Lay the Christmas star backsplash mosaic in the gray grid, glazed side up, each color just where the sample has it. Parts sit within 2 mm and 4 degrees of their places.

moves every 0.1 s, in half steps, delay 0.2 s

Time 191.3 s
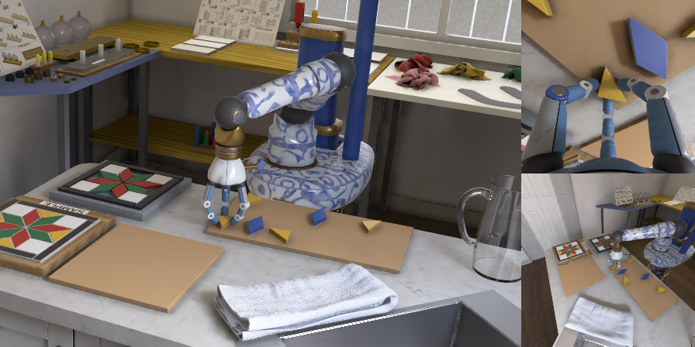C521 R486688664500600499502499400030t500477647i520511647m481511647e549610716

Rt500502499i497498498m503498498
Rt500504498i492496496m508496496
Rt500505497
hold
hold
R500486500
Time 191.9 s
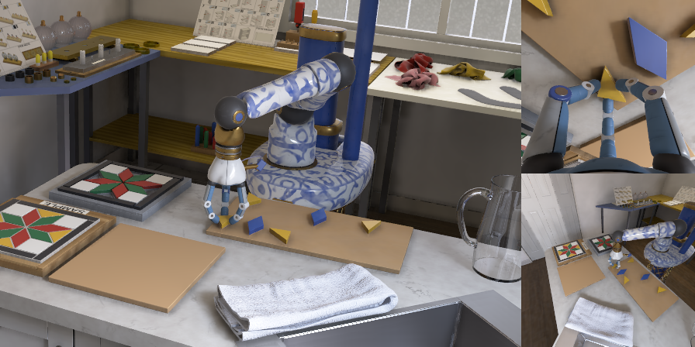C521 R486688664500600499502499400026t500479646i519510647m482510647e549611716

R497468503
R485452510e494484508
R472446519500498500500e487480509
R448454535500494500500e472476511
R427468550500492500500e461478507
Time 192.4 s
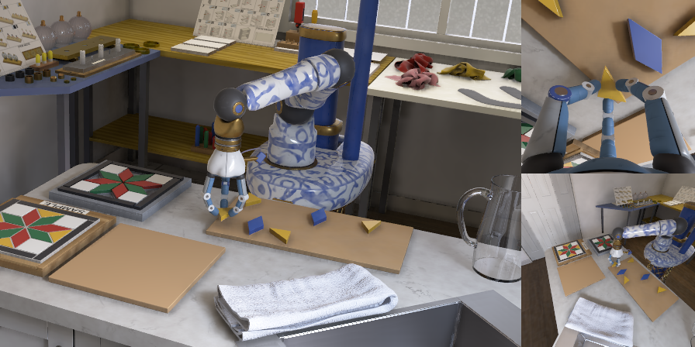C521 R484680666499600499502499400026t500479646i519511647m482510647e547607718

R417482557500492500500e453482504
R416492559500492500500e452486502
R416496559500492500500e449490502
R417500557501494502500e445494500
R417504557501494502500e445498500
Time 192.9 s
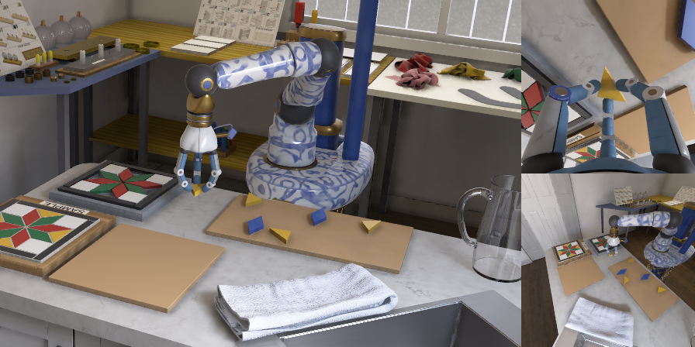C521 R464674681500600499509499400026t500479646i519511647m482510647e534602719

R419506557500492500500e442502500
R424514553500494500500e443506499
R434524546501496502500e451510498
R457532530501496502500e468512496
R484534512e486514493
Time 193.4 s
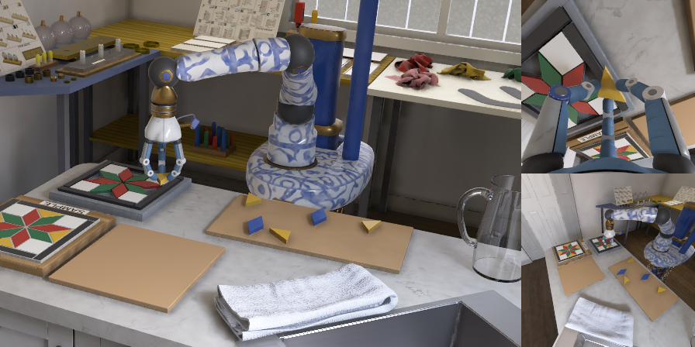C521 R443676696500600499515499401026t500479646i519511647m482510647e519603719

R497520503
hold
hold
R502508499500502500500
R502516499
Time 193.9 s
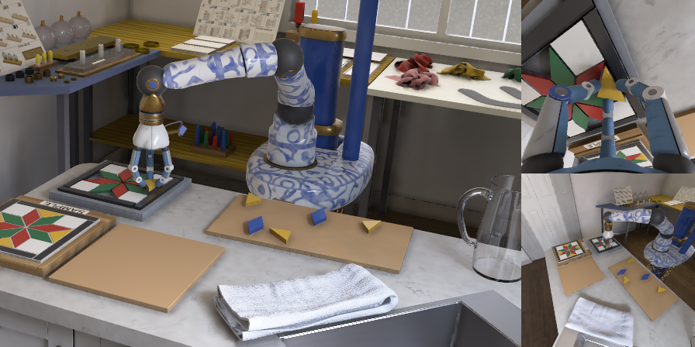C521 R439682699500600500517500401026t500479646i519511647m482510647e517605718

R500512500500502500500
R500504500
hold
hold
Rt500502499i496498498m504499498
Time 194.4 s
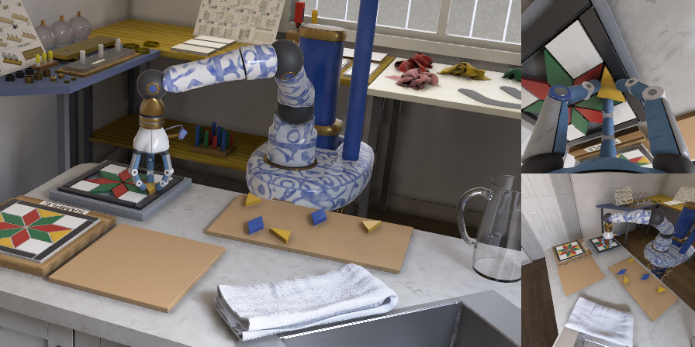C521 R439684699500600500515500401026t500479646i519511647m482510647e517606718

Rt500501500i499500500m501500500
Rt500499500i501501500m499501500
Rt500498500i501501500m498501500
Rt500497500i502501500m498501500
Rt500497500i503501500m498501500
Ri504502500m497502500
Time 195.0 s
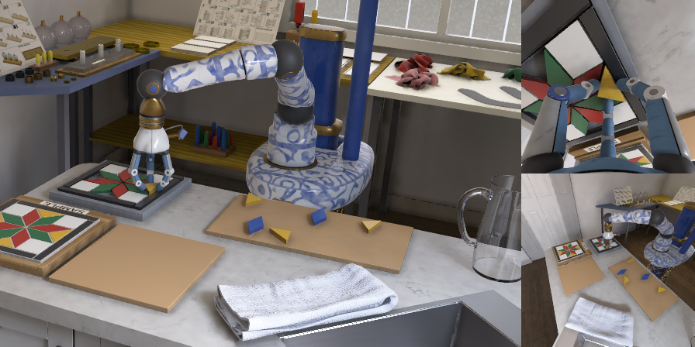C521 R439684699500600500515500401031t500476646i520512647m480512647e517606718

hold
Ri501501500m498501500
hold
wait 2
R500484500
R503468500500498500500t500498500i502501500m498501500
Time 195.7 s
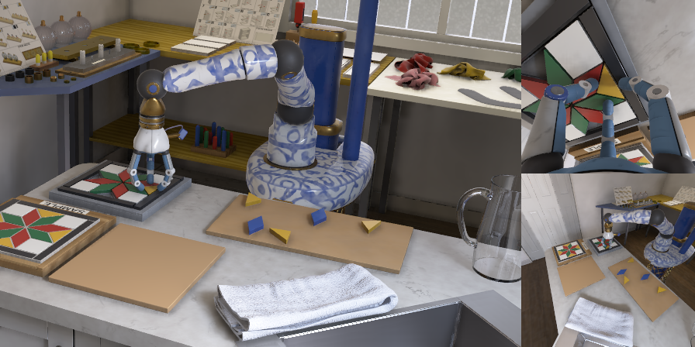C521 R439684699500600500515500401036t500475647i523513647m477513647e517606718

R526460499500492500500t500497500
R550460499500482500500t500497500m498501500e547468517
R565470499500472500500e558466521
R572484501500466500500e559466525
R574490499500464500500e557466530
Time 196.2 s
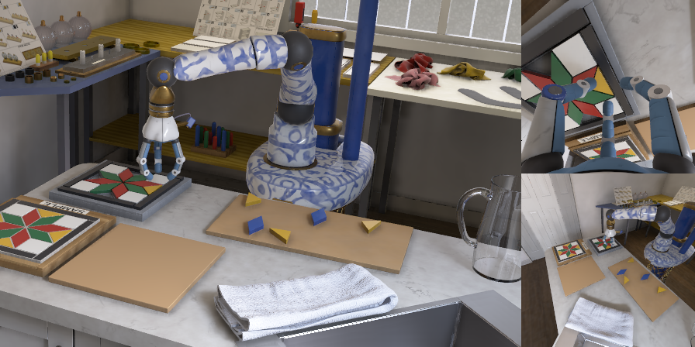C521 R448675698499600499528500404041t500472647i525514647m475514647e525598722

R575494498502462499500e553470533
R575496498502462499500e550472536
R575498498502462499500e548472537
R574498499500464500500e544474539
R574500499500464500500
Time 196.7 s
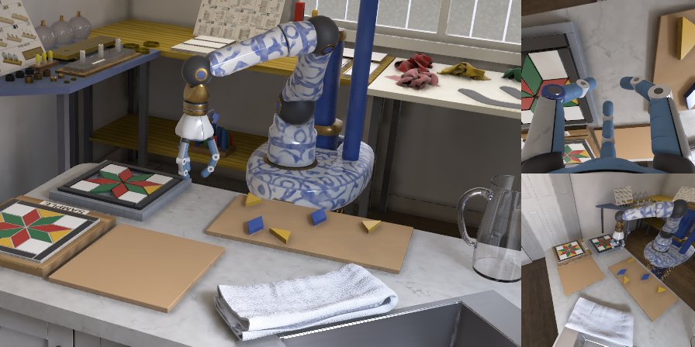C521 R471674697499600499563500422042t500471647i525514647m475514647e540590731

R574502499502464499500
R575504498502462499500
R575506498502462499500e531482539
R574510499502464499500e531488536
R572520498500466500500e526490533
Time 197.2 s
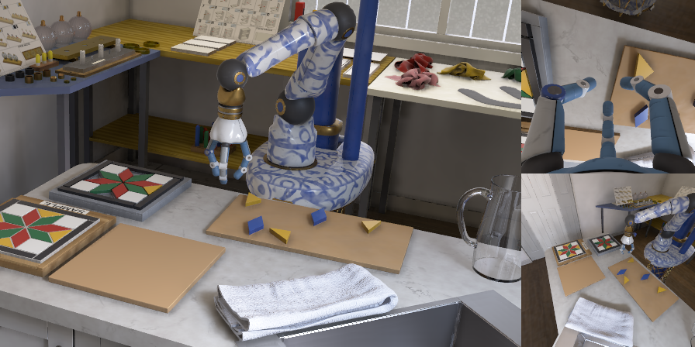C521 R489675697499600499584500446042t500471647i525514647m475514647e550583743

R567528500500470500500e521494524
R543534500502482499500
R518538500
R502524499
R498506501
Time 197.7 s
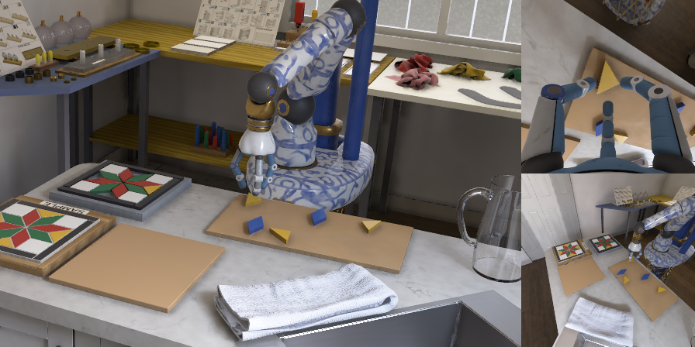C521 R503683696499600500594501465042t500471647i525514647m475514647e555583747

hold
R500500500
hold
R500508500
R498514501
R497516500
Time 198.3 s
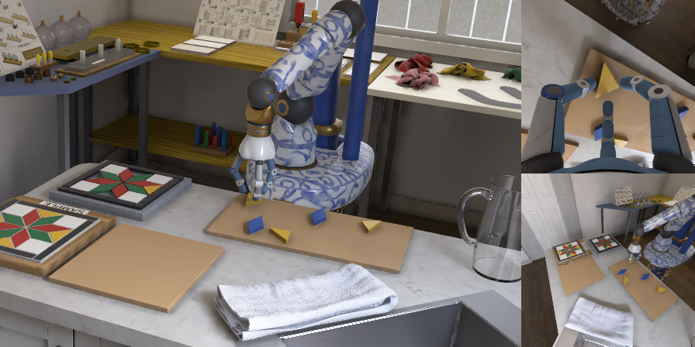C521 R503684696500600500594500465042t500471647i525514647m475514647e555583746

R497516500497500500500
R500510500
hold
hold
Rt500503500i497498500m503498500
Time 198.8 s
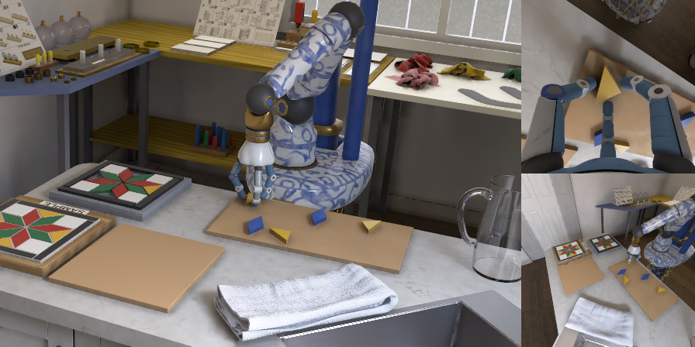C521 R503688696500600499594500465042t500471647i525514647m475514647e554584745

Rt500505500i495497500m505497500
Ri495497500m505497500
Rt500505500i495497499m505497499
R500500500t500505500i495497499m505497499
Rt500505500i495497500m505497500
Rt500502499i497498499m503499499
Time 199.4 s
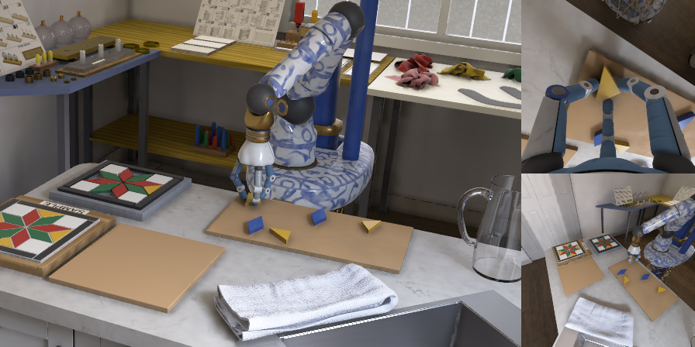C521 R503688696500600499594500465030t500477647i520511647m480511647e554584745

Rt500505497i493496496m507496496
Rm507496496
hold
Rm506497498
hold
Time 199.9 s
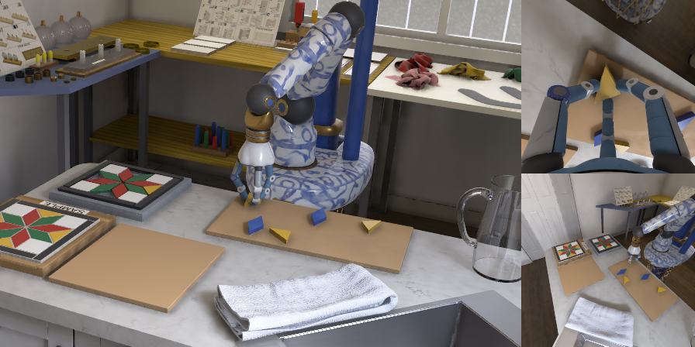C521 R503688696500600499594500465027t500478646i519511646m482510646e554584745

hold
R500482500
R496464501e502492514
R474452504500502500500e495490512
R447446506i495495498e478490506
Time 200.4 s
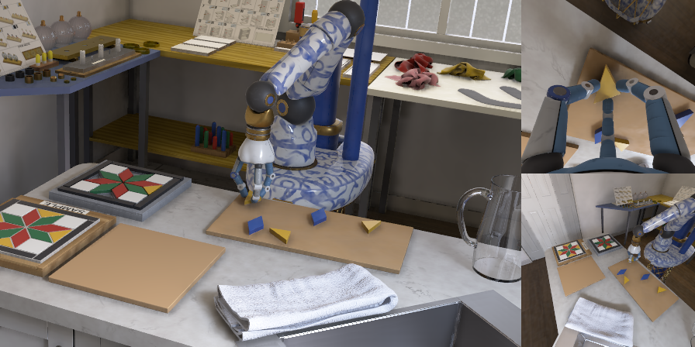C521 R502683697500600499594500465027t500478646i518511646m481510647e555583747

R421458510500504500500e462494490
R403474513500506500500e452502473
R394486515501508502500e447510461
R391492515501508502500e443516459
R391494515500506500500e439520457
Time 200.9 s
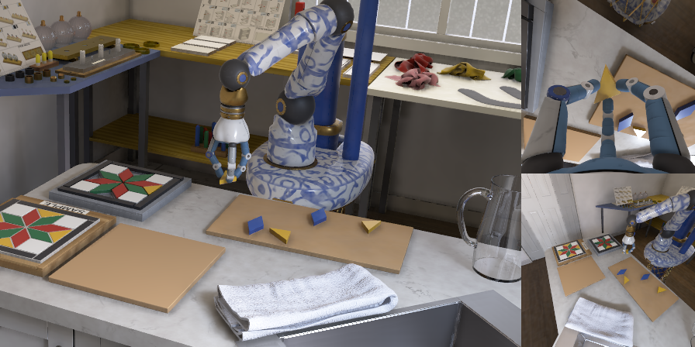C521 R481675700500600499592500460028t500478646i519511646m482510647e544582743

R391498515498506501500e435522459
R394500515498508501500e432524461
R394500515498508501500e427528465
R391500515500506503500e424532471
R391500515500506503500e420536475
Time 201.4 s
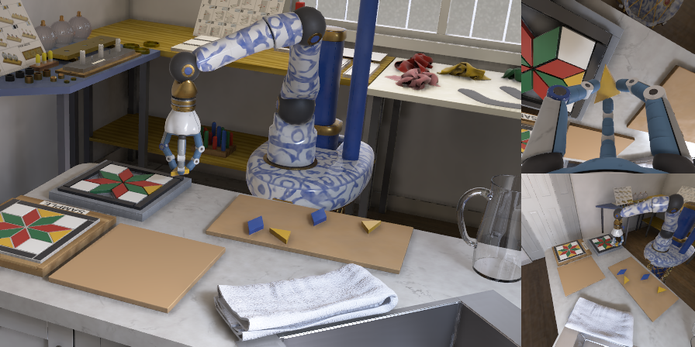C521 R451674705500600499589500454028t500478646i519511646m482510646e525589732

R394500515498508501500e416538480
R394500515498508501500e413540488
R394504515498506501500e411544495
R396508514498506501500e409550502
R400514513498506501500e409554508
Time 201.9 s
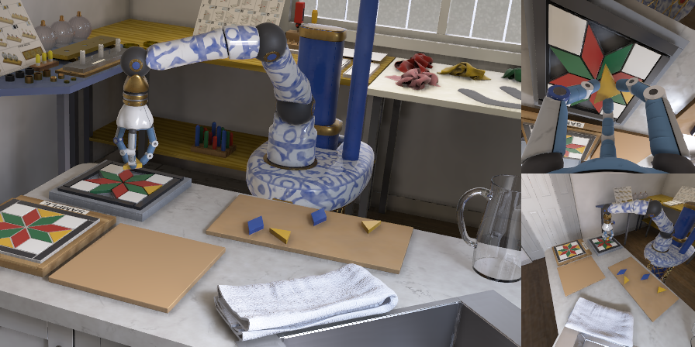C521 R421674710500600499586500449027t500478646i519511646m482510646e500601727

R410522512498506501500
R440532507
R474534501
R496522498
R500506500500500503500
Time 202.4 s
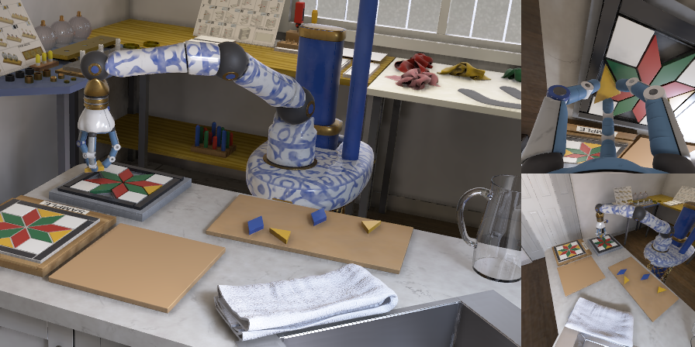C521 R402681713500600499584500446027t500478646i519511646m482510646e482613730

hold
hold
R500506497
R500512497
R500510497
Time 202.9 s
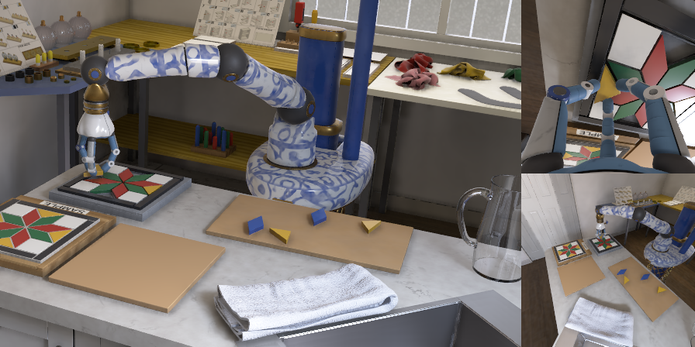C521 R402683712499600499584501446027t500478646i519511646m482510646e482613729

R502502499
hold
hold
R500500503
hold
hold
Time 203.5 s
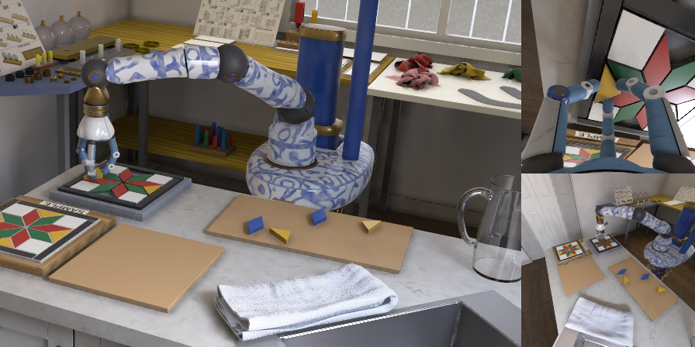C521 R402684712499600499584501446027t500478646i519511646m482510646e482613729

R500500500t500504499i496496498m504497498
Rt500501500i499499500m501499500
Rt500499500i501500500m499500500
Rt500499500i501501500m499501500
Rt500498500i502501500m498501500
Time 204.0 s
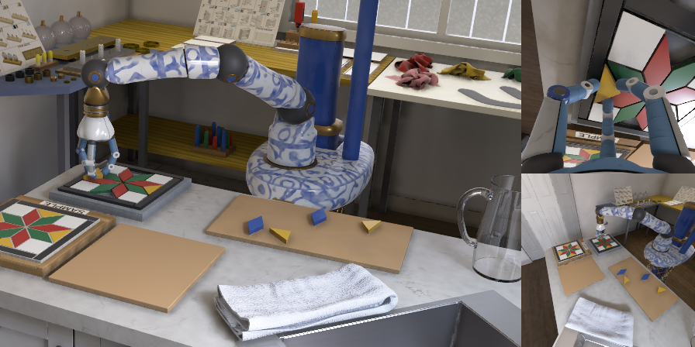C521 R402684712499600499584501446029t500477647i520511647m481510647e482613729

Rt500498500i502501500m498502500
Rt500498500i503502500m497502500
Rm497502500
Rt500499500
hold
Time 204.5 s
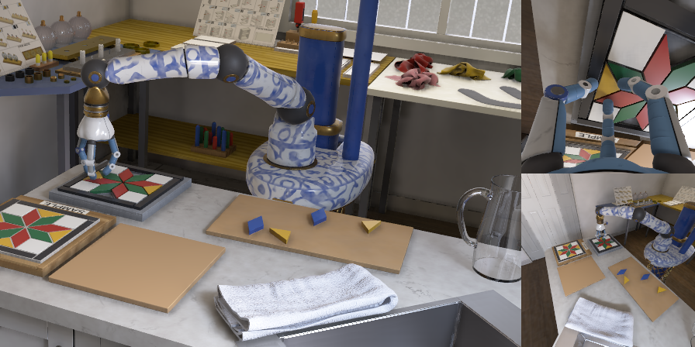C521 R402684712499600499584501446036t500474647i523513647m478513647e482613729

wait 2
R500482500
R507464499500502500500t500498500i501501500m499501500
R536458493
R568462483500504500500e563458485
R591472479502510499500e584456480
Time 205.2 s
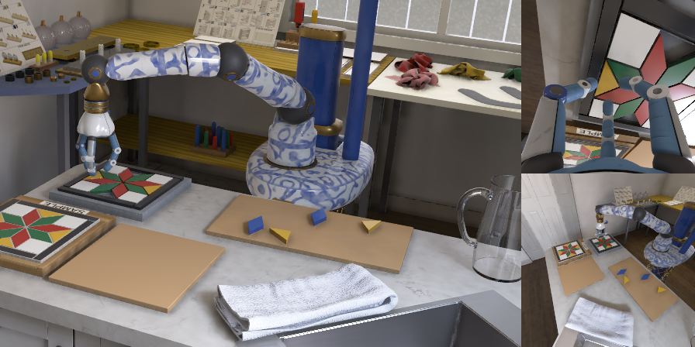C521 R405678712499600499583501445040t500472647i524514647m476514647e486609729

R601484479502514499500e592456484
R605492478502516499500e593460491
R607496476502516499500e592466497
R605498475502518499500e589470502
R608498475502518499500e589472508
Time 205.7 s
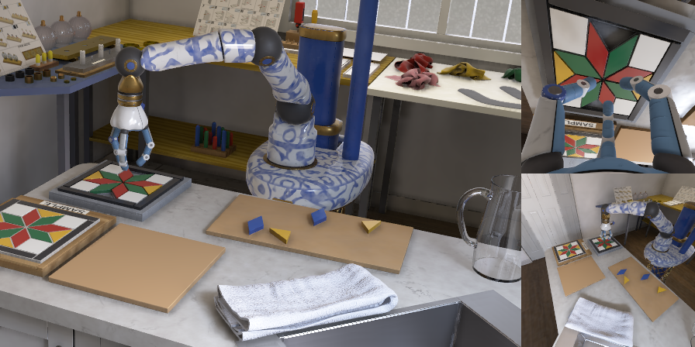C521 R432674705498600499576500435041t500471647i524514647m476514647e511597726

R608500475502518499500e586478510
R607500476500518497500e583482513
R607500476500516497500e581486517
R607500476502516499500e579488521
R607500476502518499500e576492524
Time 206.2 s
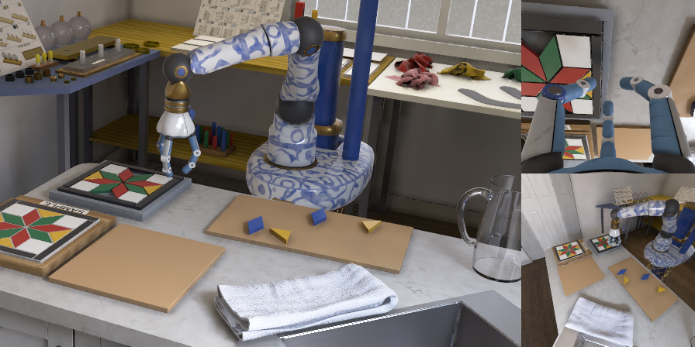C521 R459674699499600499565500424041t500471647i524514647m476514647e535591729

R605500475502518499500e573496524
R604500476502518499500e569500525
R604500476500516497500e568504526
R605500475499516498500e568508526
R607500476500518500500e566512527
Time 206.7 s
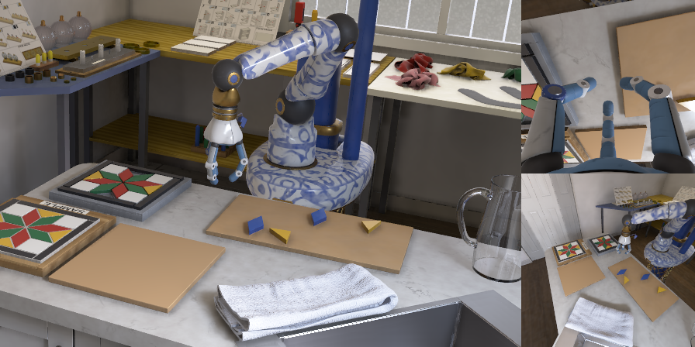C521 R488674691499600499551500414041t500471647i524514647m476514647e556590736

R605500478502518499500e561514527
R604500476500516497500e556516525
R605500475500516497500e554518525
R607500476502518499500e551520525
R604500476500518500500e547522523
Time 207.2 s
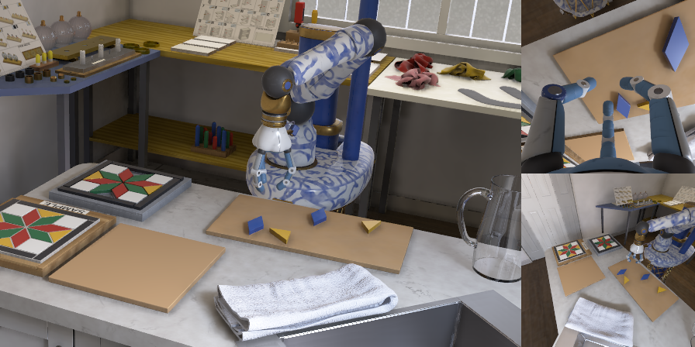C521 R517674684499600499537500407041t500471647i524514647m476514647e573595744

R602500477499516498500e544524520
R604502476500516497500e541526517
R604504476500518497500e536528514
R605508475499516498500e535530512
R604512476499514498500e532532509
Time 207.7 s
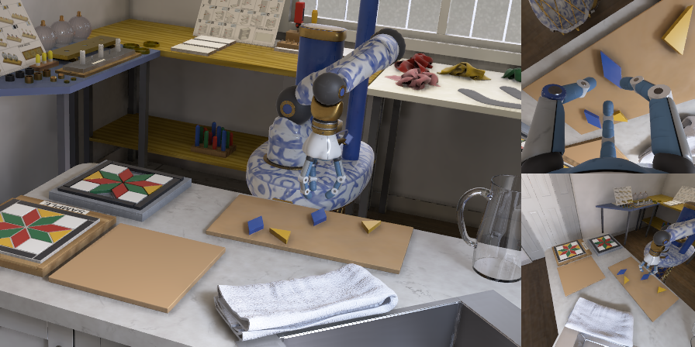C521 R549674676499600500519500402041t500471647i524514647m476514647e586602749

R595522478499512498500e528534502
R584534480500508497500e524534497
R550540488
R517540496
R502524499
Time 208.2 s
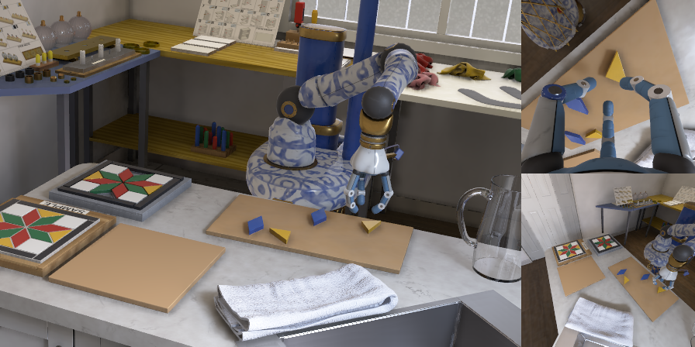C521 R572680671499600500510500400041t500471647i524514647m476514647e593611749

hold
hold
hold
R498506501
R498512501500502500500
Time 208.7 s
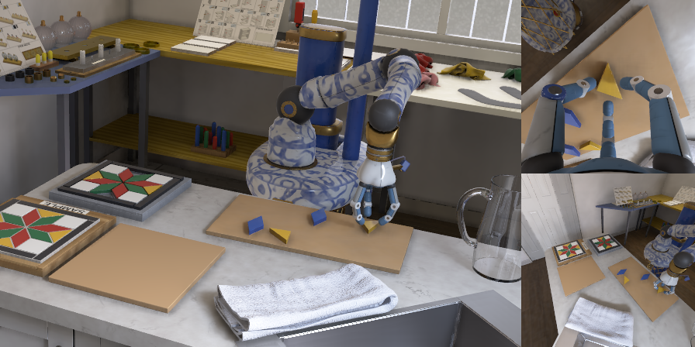C521 R573684671500600499510499400041t500471647i524514647m476514647e594612749

R500512500
R500512500
hold
hold
Rt500503500i497498500m503498500
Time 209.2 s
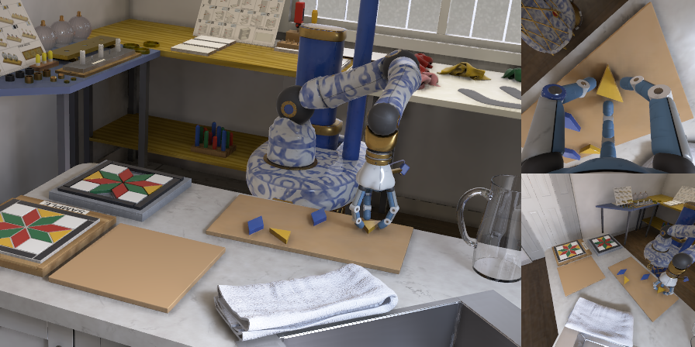C521 R573687671500600500509500400041t500471647i524514647m476514647e594613749

Rt500505500i495497500m505497500
Rt500505500
Rt500505500i495497500m505497500
Rt500505500i495497500m505497500
Rt500505500i495497500m505497500
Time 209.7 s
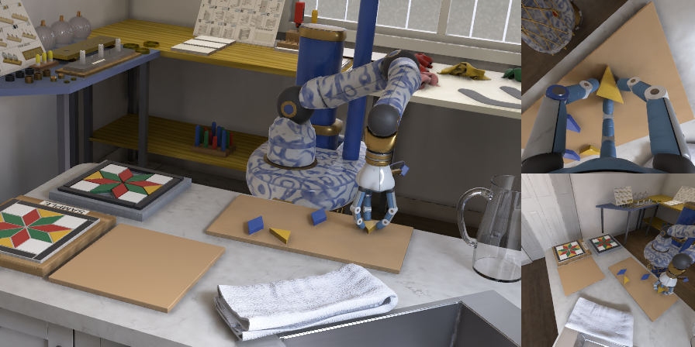C521 R573687671500600499509499400029t500477647i520511647m481511647e594613749

Rt500503499i496498498m504498498
Rt500505497i492496496m507496496
hold
hold
Ri493496497
hold
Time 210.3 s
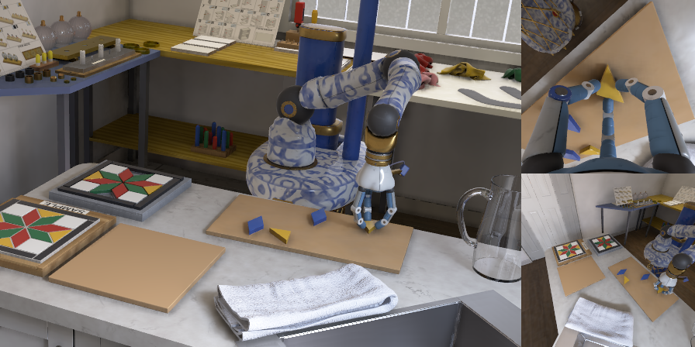C521 R573687671500600499509499400026t500479646i518510647m482510647e594613749

hold
R500482500
R494464500
R473450502500504500500e489482502
R444446506500508500500e483478499
R419458507500516500500e477476491
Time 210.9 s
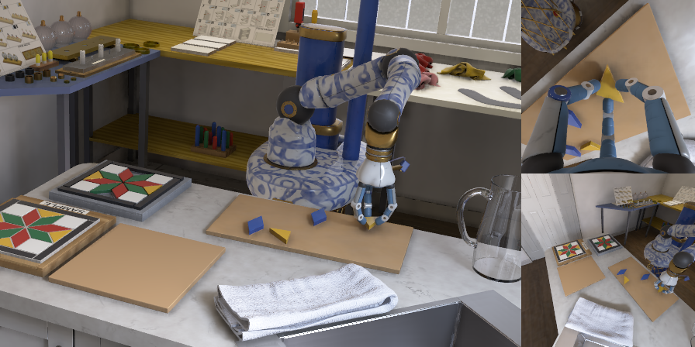C521 R570681671500600499508499400026t500478646i518510647m482510647e592610749

R402474509500524500500e474480483
R396488508501528502500e473486475
R392492509501528502500e471490470
R392496509500528500500e470494465
R394498510500528500500e469498464
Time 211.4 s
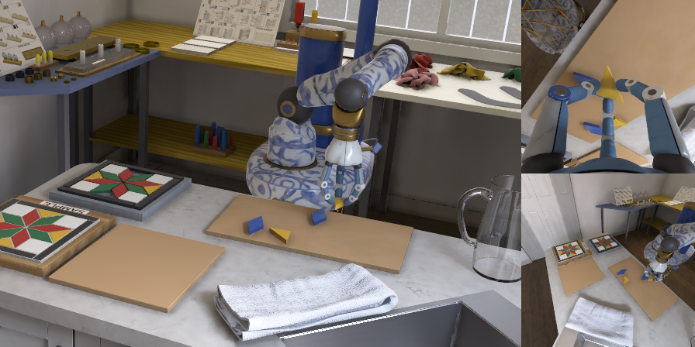C521 R544674674500600499486499401026t500478646i518510647m482510647e585605744

R394498510500530503500
R392500509500530503500
R394500510500528500500e453502456
R394500510500528500500e452506454
R394500510501528502500e445506455
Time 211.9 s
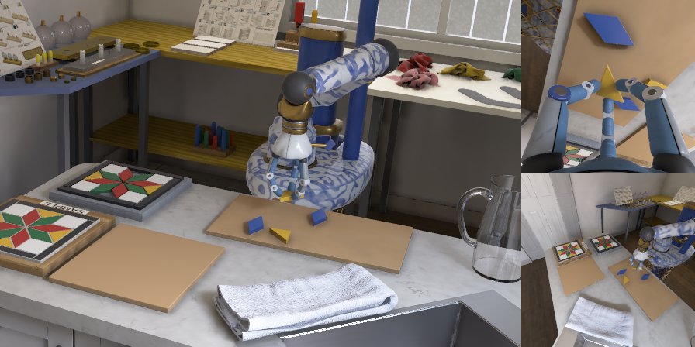C521 R517674677500600499462499408026t500478646i518510647m482510647e573604733

R394498510501528502500e441508456
R394498510498530501500e436510457
R396500508498530501500e433510460
R394500510500528503500e427512462
R394500510500528500500e422514465
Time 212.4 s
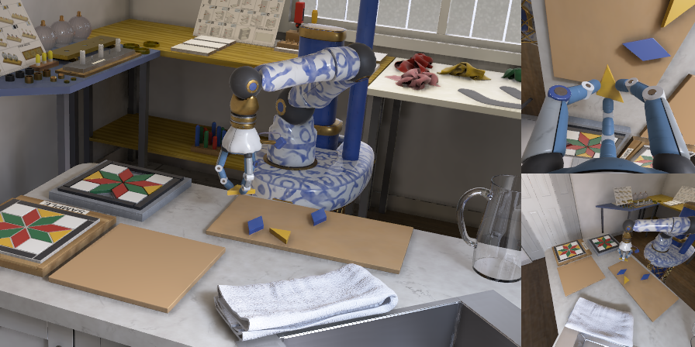C521 R488674680500600499438500422026t500478646i518510647m482510647e556606721

R393498511500528500500e417518469
R393498511498528501500e415520473
R394500510498530501500
R394500510498530501500
R392500509500528503500
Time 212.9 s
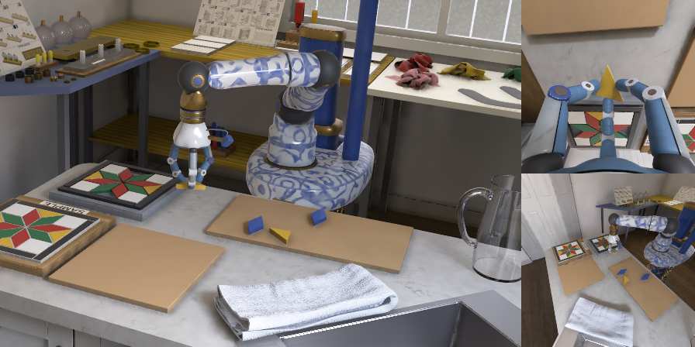C521 R456674683500600500417500444026t500478646i518510647m482510647e532611713

R394502510498528501500e402530497
R396504508498528501500e399534503
R396506508498526501500e397534513
R399514509498520501500e396536521
R410522509498512501500
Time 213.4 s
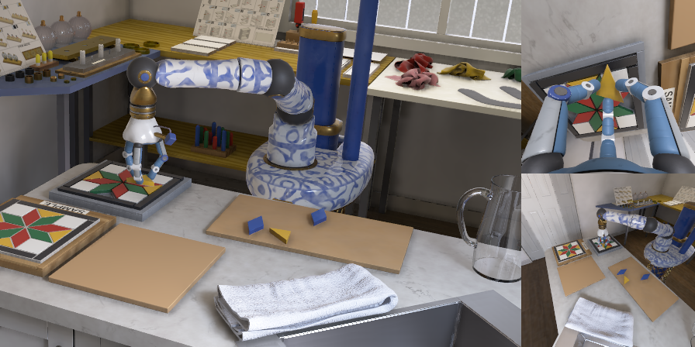C521 R427674686500600500405500468026t500478646i518510647m482510647e503619714

R444530503498506501500
R476532500
R493520498
hold
R500500500498500501500
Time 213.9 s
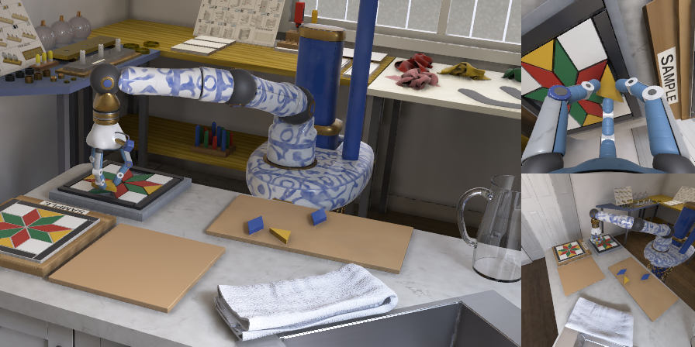C521 R413681688500600500404500474026t500478646i518510647m482510647e489626718

hold
hold
R502504499
R502510499
R502512499
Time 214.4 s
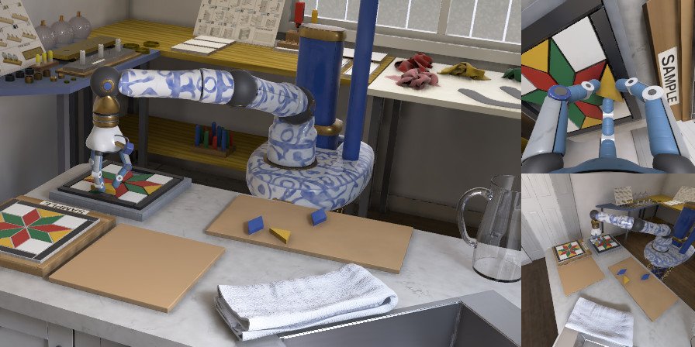C521 R413682688499600500404499474026t500478646i518510647m482510647e489626717

R500510500
hold
hold
hold
R500500500t500502499i496498498m503499499
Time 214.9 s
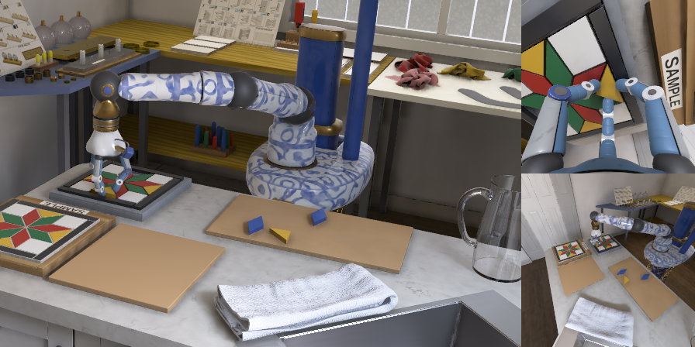C521 R413684687499600500404499474026t500478646i518510647m482510647e490627717

Rt500501500i499500500m501500500
Rt500499500i501500500m499500500
Rt500498500i502501500m498501500
Rt500498500i502501500
Rt500497500i503502500m498502500
Ri503502500m497502500
